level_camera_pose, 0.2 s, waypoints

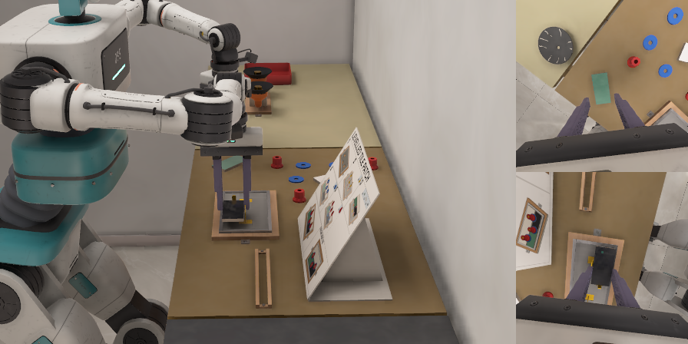R -61 775 1678, 1 100 0, -100 1 -1, 45. L -86 751 2004, 0 100 0, 76 0 -65, 59. Base. Camera 822, 0 39 92, 100 1 0
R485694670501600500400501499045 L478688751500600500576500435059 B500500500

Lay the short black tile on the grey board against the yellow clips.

R485696670501600500400501499035
